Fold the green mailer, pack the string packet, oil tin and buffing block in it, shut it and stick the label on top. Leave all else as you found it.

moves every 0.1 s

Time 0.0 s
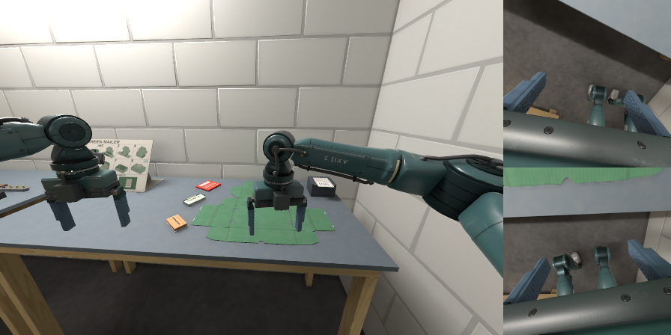C519 R516572340499600500599501512110e584529309 L411565333501600500599499512110e382521264 E493519

hold
R500498500 L500498500
R500492500e500493500 L500493500e500493500
R500485500e500484500 L500485500e500484500
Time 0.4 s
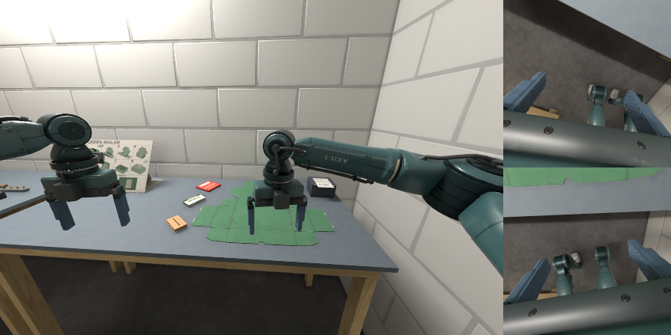C519 R516572339499600500599501512110e584529309 L411565333501600500599499512110e382521264 E493519

R500479500e500478500 L500478500e500479500
R500474500e499477500 L500474500e501477500
R500474500e499478500 L500475500e501478500
R500478500e500479500 L500478500e500479500
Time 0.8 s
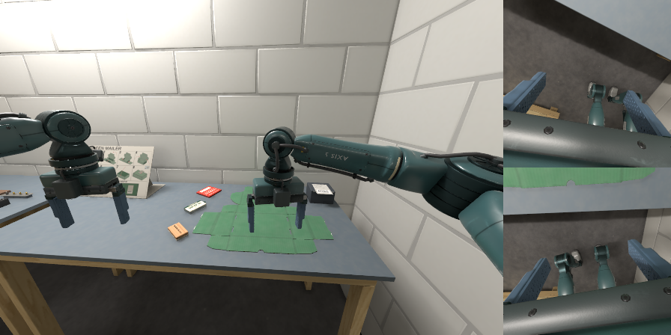C519 R516570340499600500599501512110e583529309 L411563333501600500599499512110e383521264 E493519

R500480500e500479500 L500480500e500479500
R500481500e500480500 L500480500e500480500
R500481500e500480500 L500481500e500481500
R500480500e500480500 L500480500e500480500
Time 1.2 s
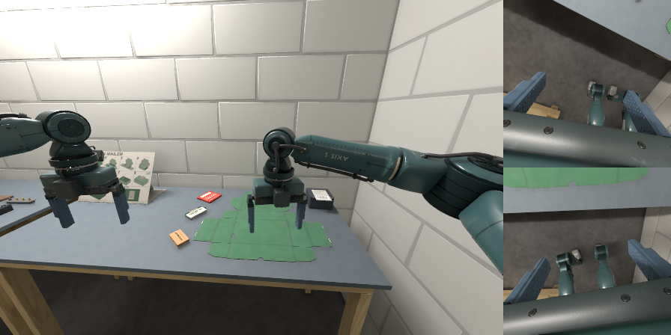C519 R516570340499600500599501512110e583529309 L411564334501600500599499512110e383521264 E493519

R500480500e500480500 L500480500e500480500
R500481500e500481500 L500481500e500480500
R500482500e500481500 L500482500e499481500
R500486500e501482501 L500486500e499481500
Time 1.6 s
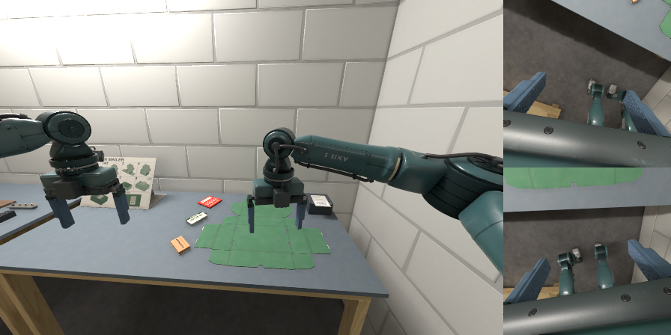C519 R516571340499600500599501512110e583530309 L411564333501600500599499512110e383522264 E493519

R500493500e502489500 L500493500
hold
hold
hold
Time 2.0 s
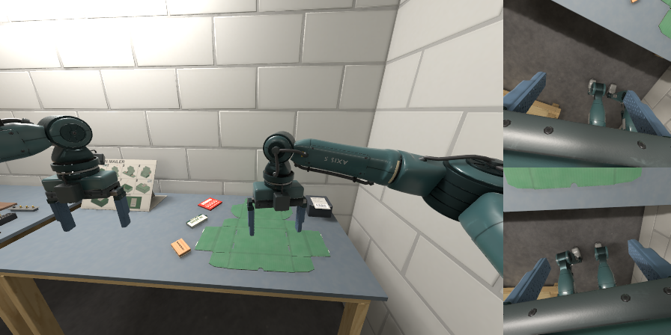C519 R516573340499600500599501512110e584529309 L411566333501600500599499512110e382521264 E493519

hold
hold
L500499500 E503512
E511538
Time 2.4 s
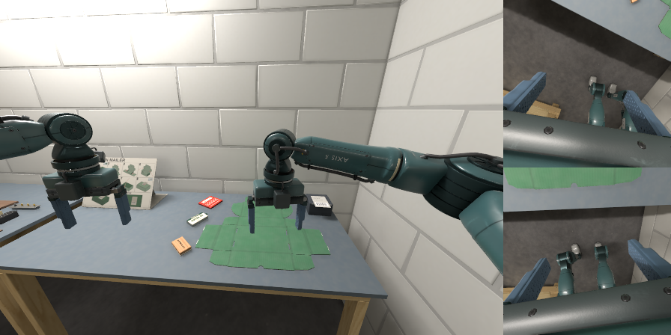C520 R516572339499600500599501511110e584529308 L412565334501600500599499511110e383520265 E494520

E519567
E524585
E523580
E515555
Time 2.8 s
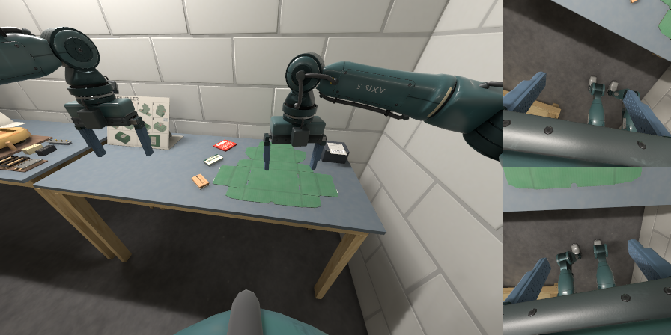C539 R527565339499600500600501502110e591521302 L422558343501600500600499502110e386513277 E499538

hold
hold
hold
hold
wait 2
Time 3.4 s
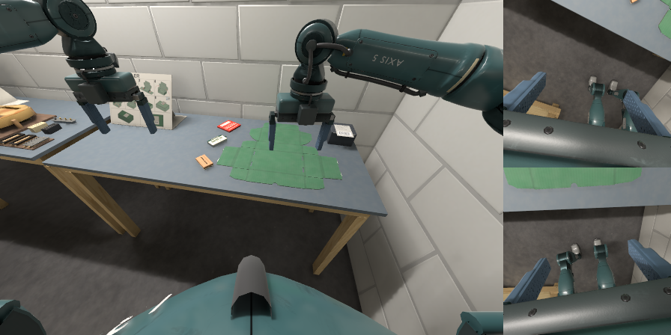C542 R528563339499600500600501501110e592520301 L424556345501600500600499501110e387512279 E500542

R508511511502500500460 L506511513500510503490
R516522524505500500460 L512523526501521507500
R522532534506500500460 L518532536502529510500
R524535536507500500460 L519534539503532511500
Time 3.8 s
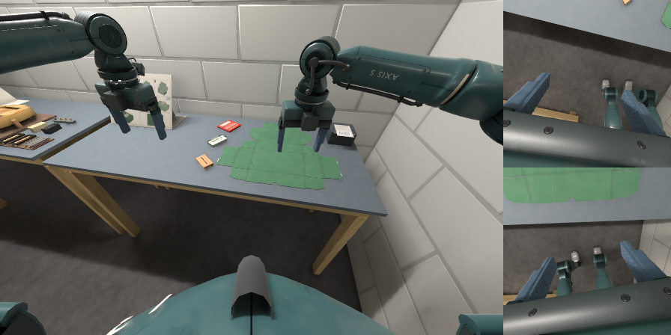C542 R534571348499600505600501501086e595524301 L428564354493600502597508475100e394514287 E500542

R525536537508500500460 L519536541504534510500e530509528
R525536538508499500460 L519536542506534510500
R525535538508499500460 L519536542507534509500
R524535537508500500466 L519536541508534508500
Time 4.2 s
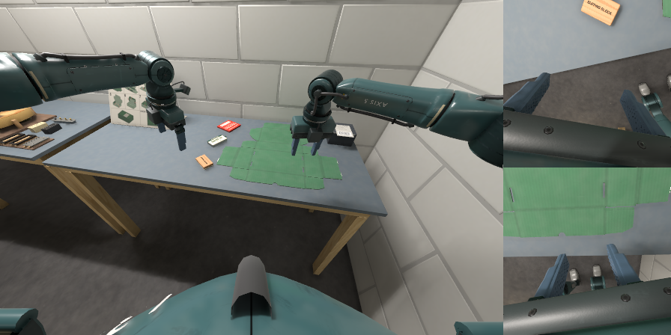C542 R545587364499599516600500501050e597533301 L436580371482597516571524434100e406519299 E500542

R524535538508500500500 L519536542510534506500
R525536538508500500500 L520536542511534505500
R524536538508500500500 L520536542511534504500e515522511
R523534537508500500500 L519534540511533503500
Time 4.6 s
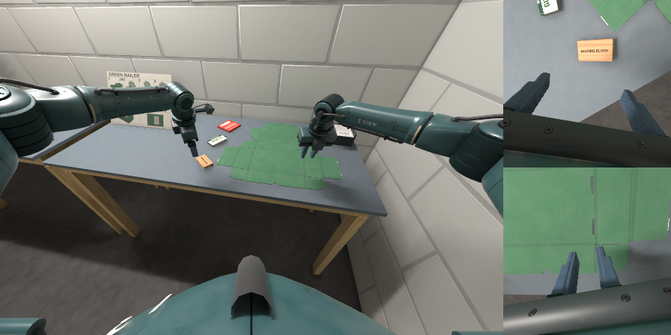C542 R555602380500596527600500501025e596541302 L445596389488592537529539413100e413529305 E500542

R519528531507500500500 L515528533509528502500
R514520522505500500500 L511520524507520501500
R507509512503500500500 L505510514505511500500
hold
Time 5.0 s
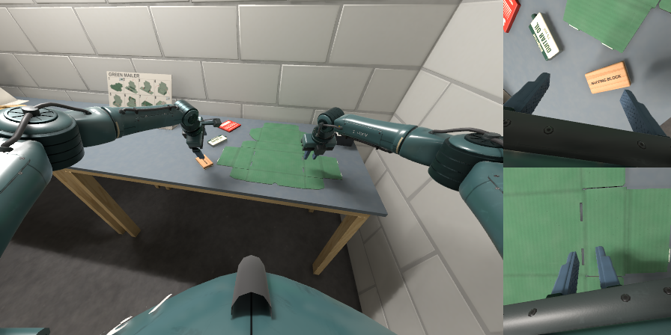C542 R562611390500594533600500501025e593547304 L450605399499588548501548412100e417538307 E500542

hold
R499500500
B501500499
B509501494
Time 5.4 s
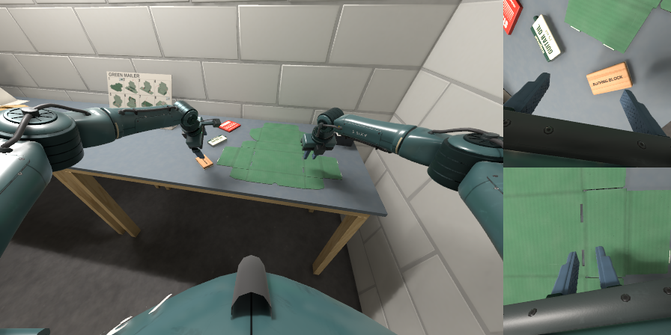C542 R562611390500594534600500501025e593547304 L449605399499587549501549413100e417538307 E500542

L501500500 B522501485
B538502474
B550502466
B556502461
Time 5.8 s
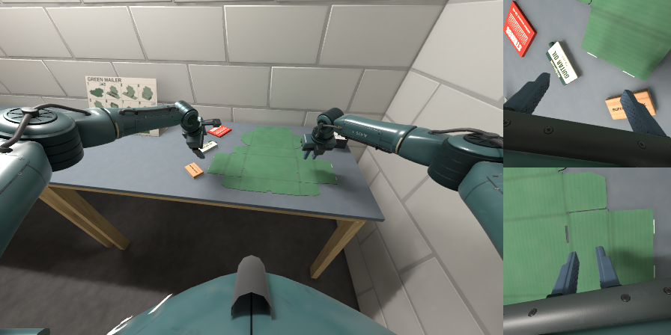C542 R562611390500594534600500501025e593547304 L450605399499587549501549413100e417538307 E500542

B556502461
B552502464
B542502471
B527502481
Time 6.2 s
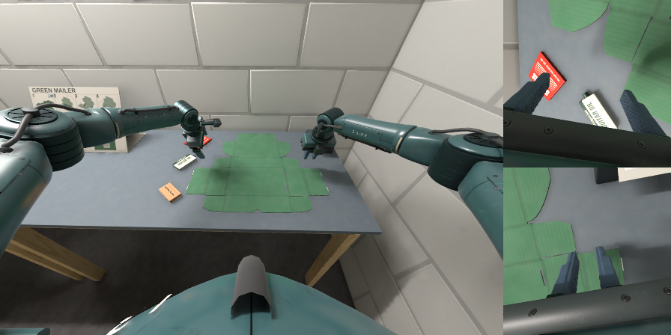C543 R562612389500594534600500501025e593547303 L450605399499588548501548412100e417538307 E500542

B511501492
hold
hold
hold
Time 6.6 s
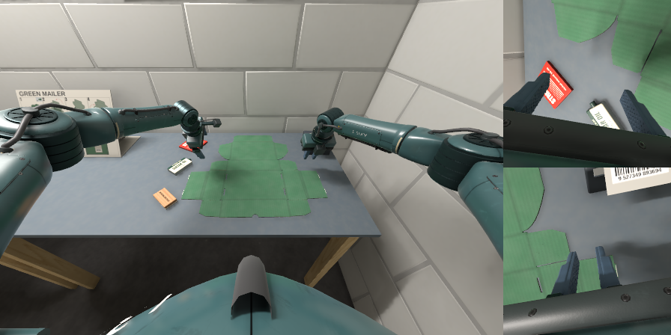C542 R562611390500594534600500501025e593547304 L450605399499587549501549413100e417538308 E500542

hold
hold
hold
R497518502 L501522501
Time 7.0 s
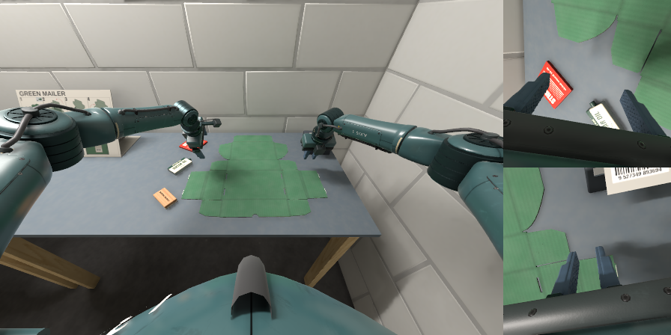C542 R562612390500594534600500501025e593547304 L450605400499587549501549413100e417538307 E500542

R495535504501499500500 L501541502
R496537503 L501542502
R499524501 L500525502
R500514500 L501515500
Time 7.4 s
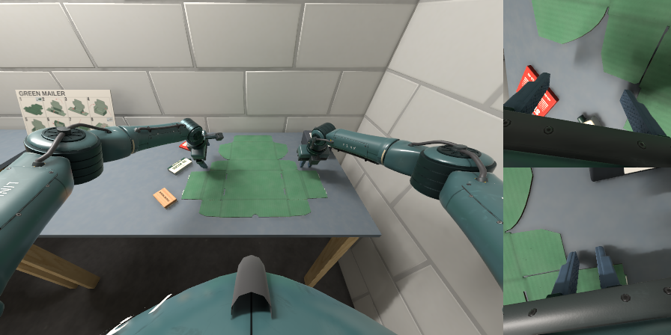C542 R561624391500594534600500502025e589553305 L450620400499587549501549413100e420547308 E500542

R499511500 L500512500
R499507500 L500507500
hold
hold
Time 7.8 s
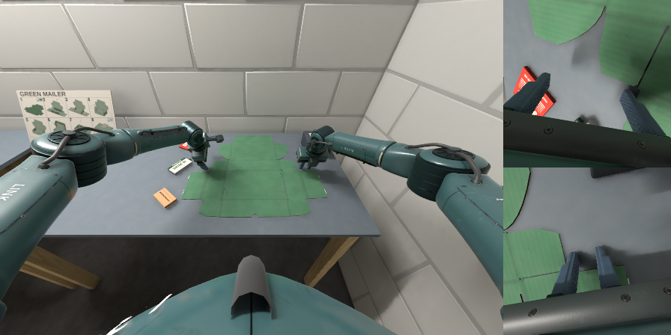C542 R560626391499594535600500502024e588555305 L450622400500587549501549413099e421548309 E500542

R499503488499500500500 L504503490e493493499
R498501476 L508501478e483485495
R501501468 L509501469e480483494
R504501467 L507501468
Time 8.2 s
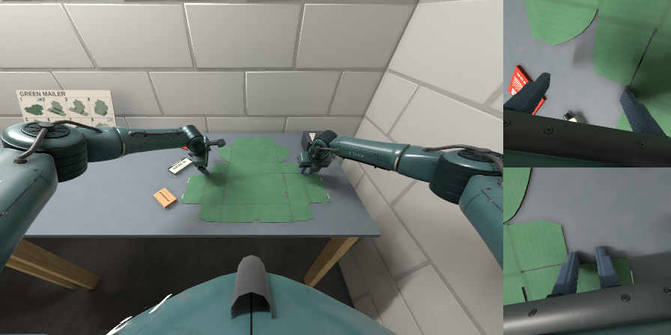C542 R560626384500594535600500501025e595553302 L452622393499587549501549413099e416544307 E500542

R506501469 L506502470
R505501469 L506502470
R506502470499501500500 L505503470
R506502470 L505503469
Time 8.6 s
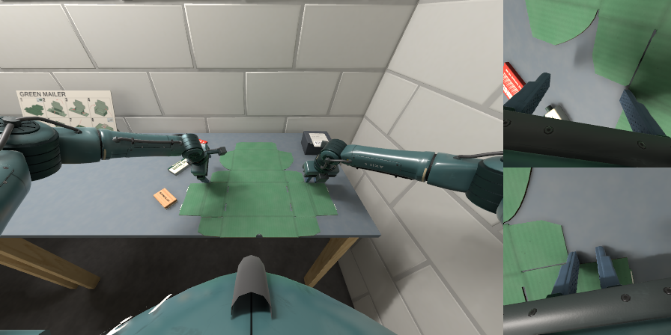C542 R563627370500594535600500501025e606551295 L455622379499587549501549413099e409540304 E500542

R505502470 L505503469
R505501472 L504503472
R507500486 L499501487
R509495502 L494497501e499494499
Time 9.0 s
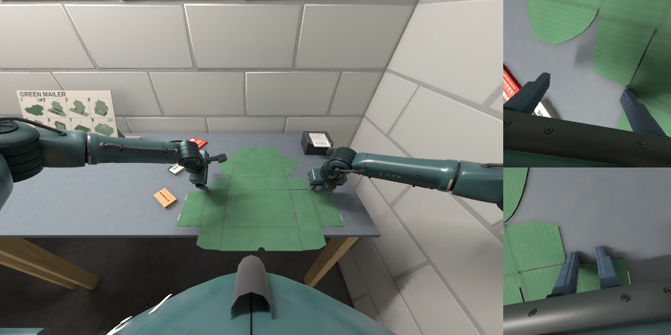C542 R565626361500594535600500501025e613550289 L456621371499587549501549413100e404538302 E500542

R507482509 L493484507
R502471506499500500500 L497471503
R489476496497500500500 L506477487
R475490486494500500500 L515492471
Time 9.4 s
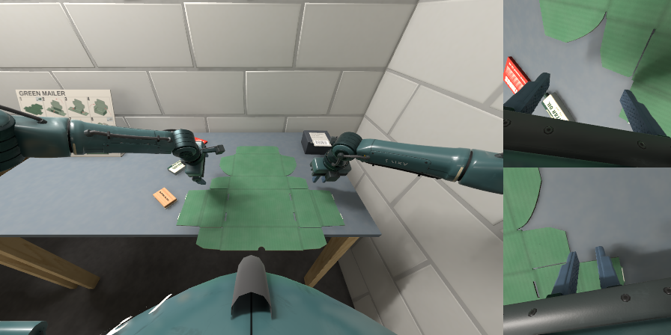C542 R564617361500595532600500501025e613546289 L456612368499587549501549413100e403533300 E500542

R464498480492500500500e485495514 L522500460
R459499478492500500500e481496517 L525500454
R458499476491500500500e480498517 L527501451
R458499476491500500500e477500518 L527501450499500500500
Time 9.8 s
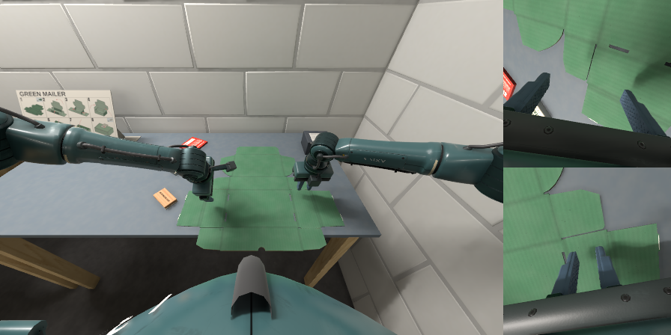C542 R546617352500598520600500501025e606546296 L467613349499587549501549413100e403532300 E500542

R458497477491500500500 L527500452
R457498476491500500500 L527500451
R457498476491500500500 L527501451e522502512
R459499477491500500500 L526501452e526502513
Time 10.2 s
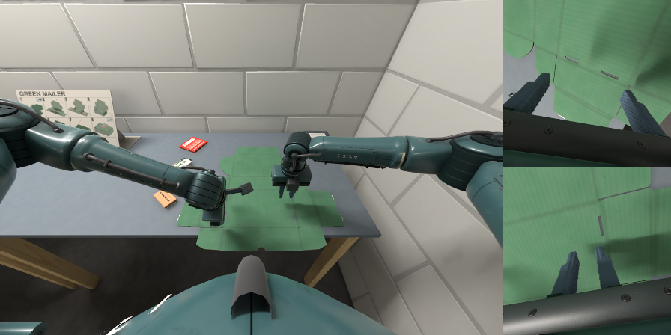C542 R528616341500600507600500501025e595546303 L479613328499588548501548412100e409533303 E500542

R467499481493500500500 L526500452499500500500e531506513
R477499487495500500500 L526500453e535509513
R487498494 L522500461e533508511
L515501472e524506508
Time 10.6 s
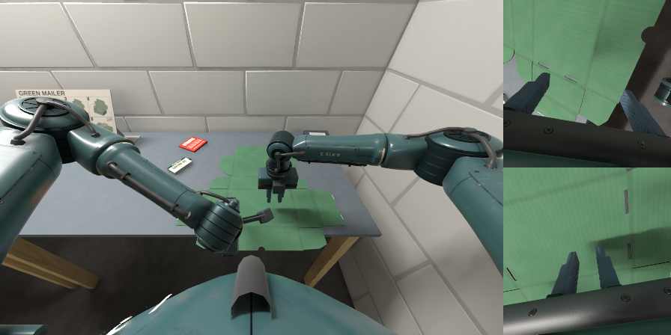C542 R519615337500600501600500501025e587546307 L488612311499588547501547412100e423535309 E500542

L507501485
hold
R500501500499500500500 L500500500
hold
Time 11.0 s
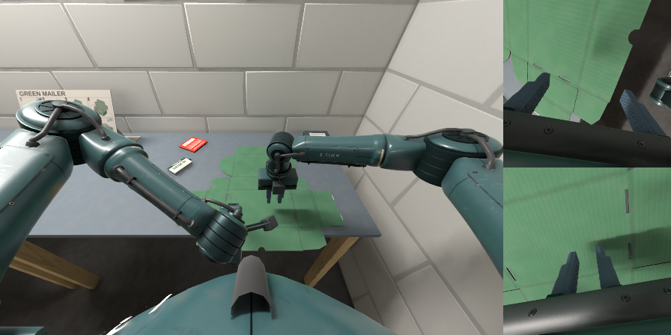C542 R519615337500600500600500501025e587547307 L490613307499588547501547412100e426536310 E500542

hold
R498508502500500500540 L499517500504501500500
R496516504500501500540 L498533500507501500500
R496519503500501500540 L499539502508500500500
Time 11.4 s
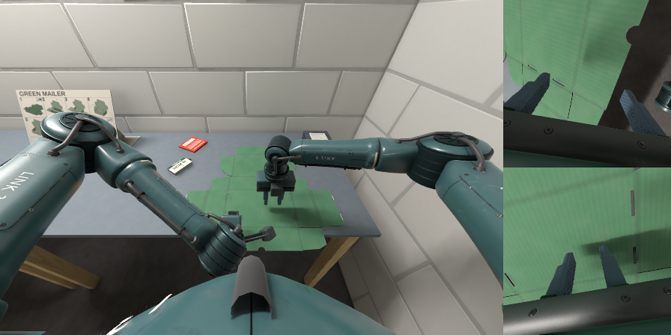C542 R518619337500600500600500500034e585548307 L489619307500586551500551414100e428541310 E500542

R498517501501500500540 L500534507507500500500
R500515500501500500536 L500526513504500500500e505514500
R500514500500500500500 L499518519e499505499
R500512500 L500509520e496497500
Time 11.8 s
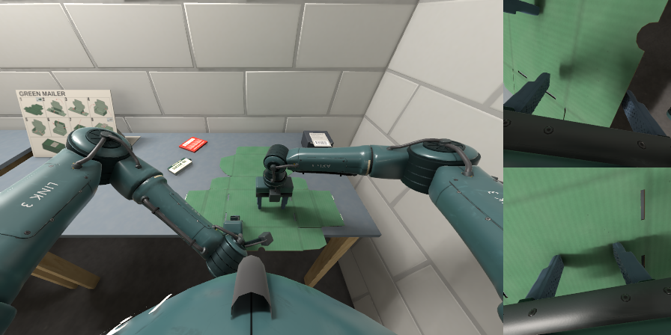C542 R518626338500600500600500500075e584552307 L489632313499582557500557418100e431549311 E500542

R500510500 L500502517
R500508500 L500499509
hold
L500500501
hold
L500499500500500500460
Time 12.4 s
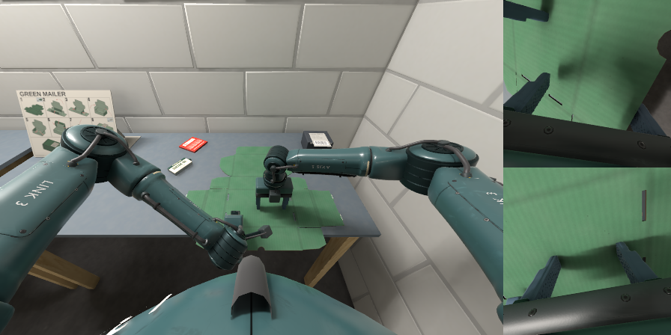C542 R518626338500600500600500500079e584553307 L489632317499582557500557418100e430547311 E500542

L500497496500500500460
L500493492500500500460
L500490493500500500460
L500488497500500500460
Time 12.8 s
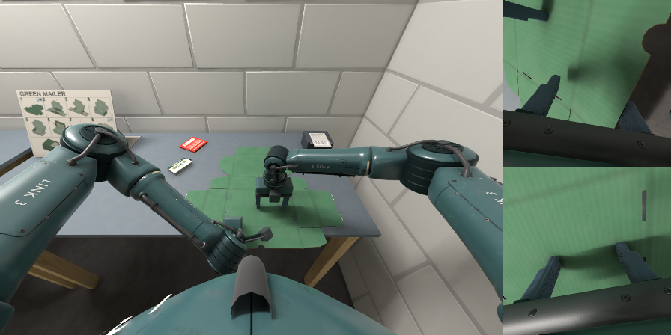C542 R518626338500600500600500500079e584553307 L489629314499582557500557418069e430547311 E500542

L500488501500500500460
L501488503500500500460
L501490504500500500460
L501491506500500499460
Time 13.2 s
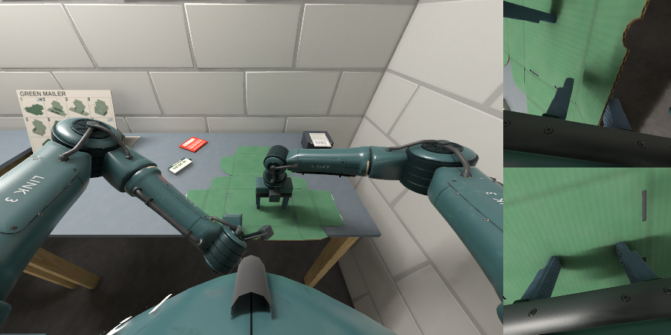C542 R518626339500600501600500499079e584553307 L489625314500582557500557418033e429544311 E500542

L501492507499500499467
L500494508497499500500
L500498506489499501500
R501505498 L500501505481500501500
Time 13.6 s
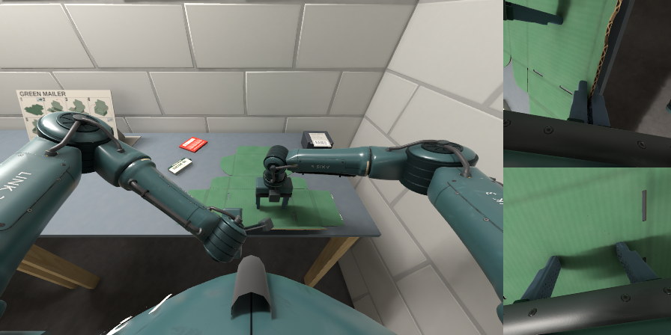C542 R518626339500600501600500499079e584553308 L489622315499586552500552414003e426541310 E500542

R501490498 L500501505477500500500
R504471496499499501500 L500502505476499500500
R517450489500500505500 L499503505476499500500
R534444476500500509500 L499504505477500500500
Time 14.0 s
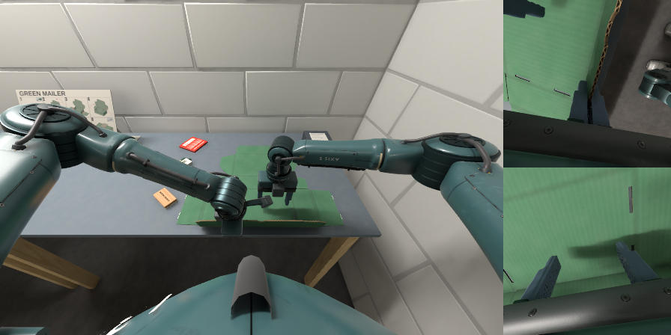C542 R521615336497600500600503500079e590547305 L490621317499598521500521402003e421537308 E500542

R548453465499500511500 L500504504481500499500e497502499
R555469457499500512500 L500505502486499499500
R556493455499500512500 L500505501492499499500
R551510458499500511500
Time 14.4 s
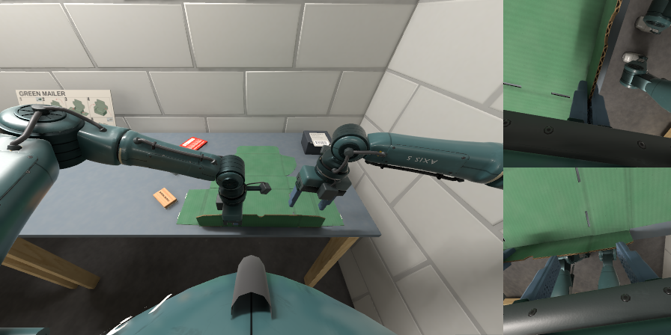C542 R540601322482598501598518500079e619543283 L489621319500600502500502400003e420537308 E500542

R531512473499500507500
R511505490
hold
hold
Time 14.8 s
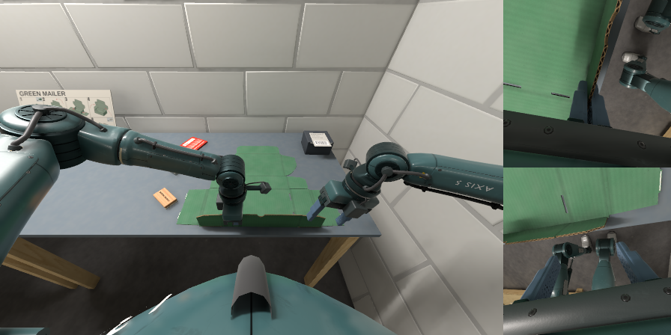C542 R551605313474597501597526500079e627544271 L490621319500600502500502400003e420537308 E500542

R501523503499500500460 L499504499498500500500
R502543508500501500460e495512507 L499502499
R504538518500501500460e493509511
R504520528500500500460
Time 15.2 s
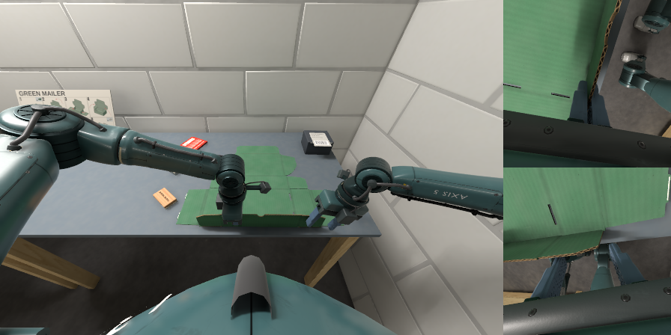C542 R551616315474597500597526499061e625548273 L489621319500600501500501400003e420537308 E500542

R498508533500500500460
R491503535501500500460
R481502532501501499461
R471500526
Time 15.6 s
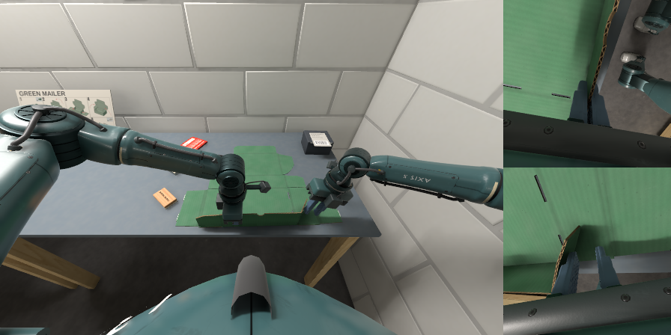C542 R548619330474597500597526500020e618550283 L489621319500600501502501400003e420537308 E500542

R467499516
R467499508 L500501499
R469500498
R470500491
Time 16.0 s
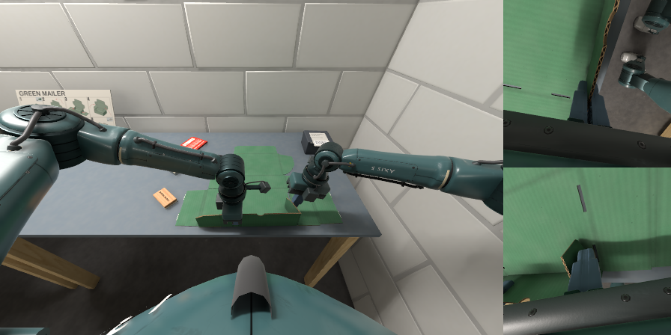C542 R534619334475597500597525499000e609551292 L489621319500600501501501400003e420537308 E500542

R475500484e489500509
R481500481e494498505
R488500484
R493500488
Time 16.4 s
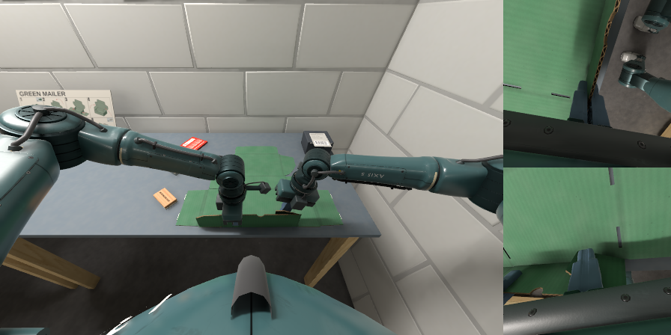C542 R525619327475597501597525499000e606552295 L489621319500600501500501400003e420537308 E500542

R496500493
R500498499
R510489513
R522477525
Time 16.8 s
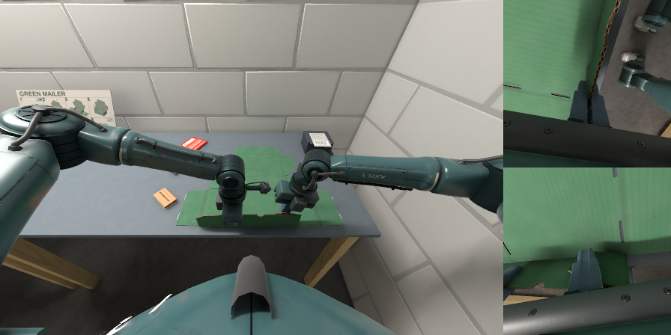C542 R526617327475597501597525499000e606551295 L489621319500600501500501400003e420537308 E500542

R532467524
R538462519 L500501500499500499500
R539464528499504500500 L499497499500500495500
R536468542497509500500 L497493499500500490500
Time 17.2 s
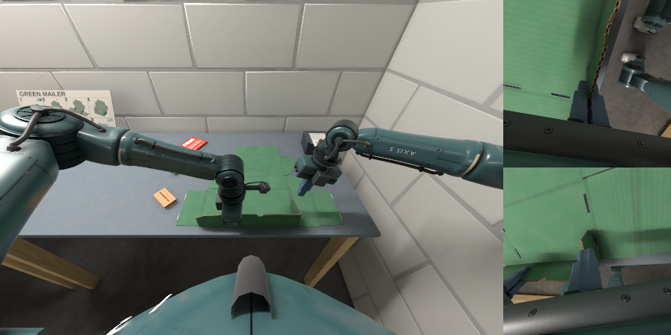C542 R541602338474597501596526497000e613544290 L489621319502600501500501400003e418538308 E500542

R530469553497511498500 L495488500499500485500
R524467557497512496500 L493484500499500482500
R518465556498512494500 L492483500499500480500
R512466549498511494500e465479524 L491484499499500479500
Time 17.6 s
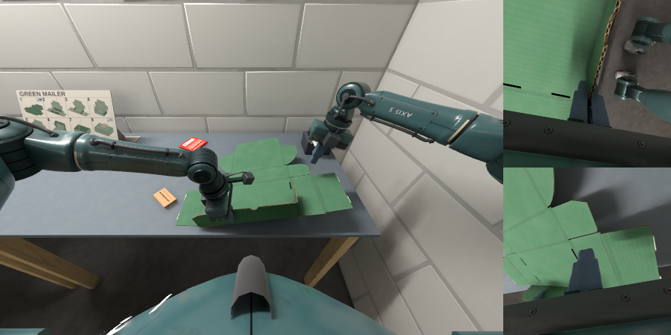C542 R552588360478597500595522479000e604539297 L486614319525597501500501400003e402539300 E500542

R506473533499507493500 L490487499499500481500
R501483517500503493500 L490489499499500483500
R500501506 L492493500499500487500
R499514502501500498500 L495496500499500491500
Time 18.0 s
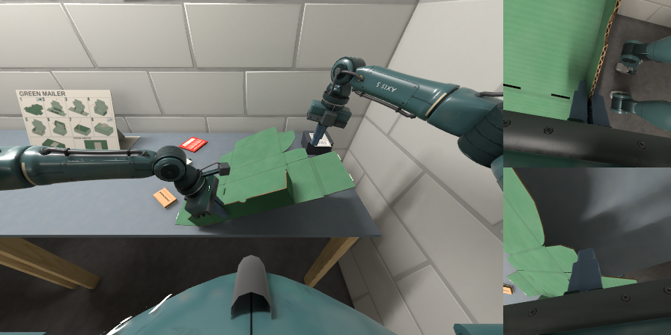C542 R553581369485599500595514473000e595533303 L482608319546589501500501400003e389542290 E500542

R487522500 L498499500499500495500
R475521500 L500502500
R475514500500500501500 L503505500499499502500
R484505501500500503500 L506509500499499508500
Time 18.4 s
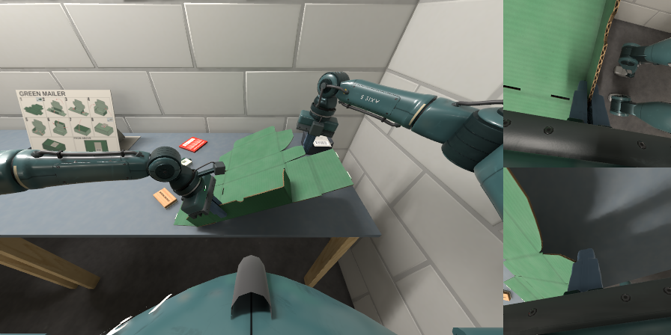C542 R546588369486599501595514473000e592536304 L482609318546589501501500400003e389542289 E500542

R488508499500500506500 L512511501500500513500e528492525
R489517499500500508500 L514515501500500517500e540488531
R489532500500500507500 L512518501500500520500e546491531
R488546500500500504500 L510519501500500522500e547494528
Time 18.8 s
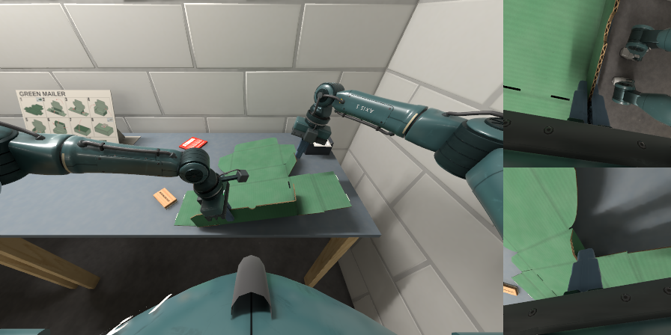C542 R541596369477597500594523473000e592542304 L487615319524597501501500400003e403538301 E500542

R484552499 L508517501500501520500e547498523
R481550499500500499500 L506515500500501517500e541499517
R478539500500500492500 L504510499500500510500
R478526501500500485500
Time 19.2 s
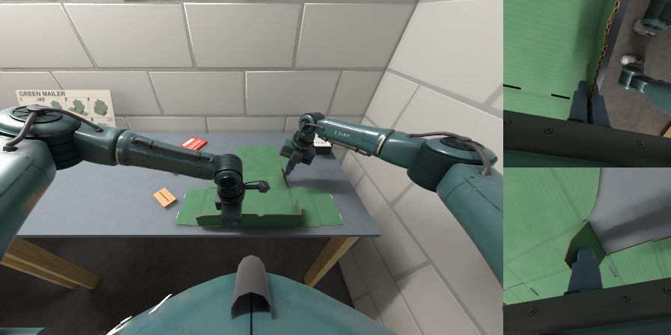C542 R534616369480598500594519473000e585550307 L489621319502600501501501400003e419538308 E500542

R481519500501499483500 L499502500499501502500
R488518500501500486500 L499501500
R494514500500500492500
R497510500
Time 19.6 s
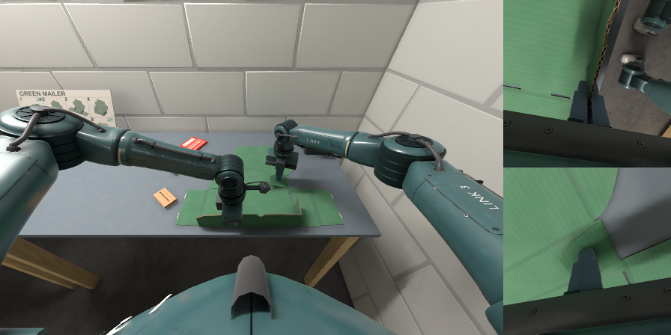C542 R528623369499600500596501473000e572552310 L490621319501600501501501400003e419538308 E500542

R499505501
R500502501500500500500
hold
hold
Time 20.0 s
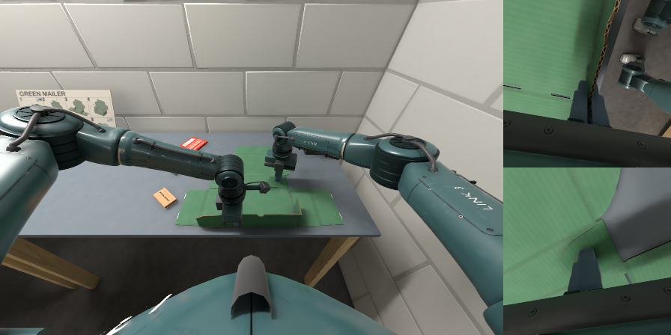C542 R528625369500600500596500474000e571552311 L490621319501600501501501400003e419538308 E500542

R513478500500500508522
R526457500500500515500
R539449500500501519500
R543453497500500518500 L499500500499500500500
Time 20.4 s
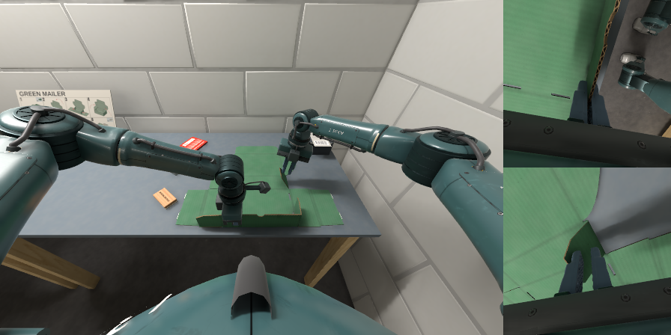C542 R537611369483598500595517473017e587547307 L489621319501600501501501400003e419538308 E500542

R550452495 L497496500499500495500
R553451491500500500500 L496490499499500489500
R550455483499500495500 L495486499500500484500
R546461476499500494500 L493485499500500482500
